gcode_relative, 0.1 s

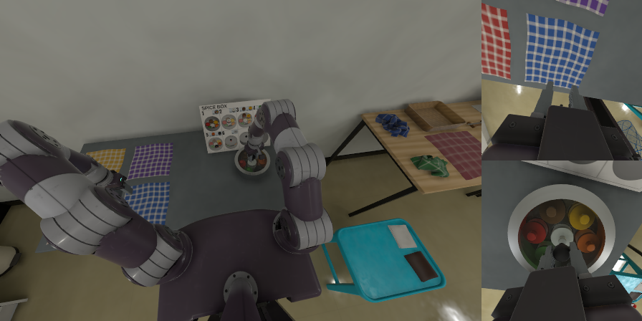R 495 -167 900, 1 0 -100, 36 -93 0, 31. L 348 444 1009, -1 0 -100, 0 -100 0, 33. Base. Head -10 58. Camera 11 -10 1676, 52 -9 -85, -17 -99 0

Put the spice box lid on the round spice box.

T1 G91 G1 X0.0 Y-0.1 Z1.5 A0.0 B0.0 C0.0 S20.9
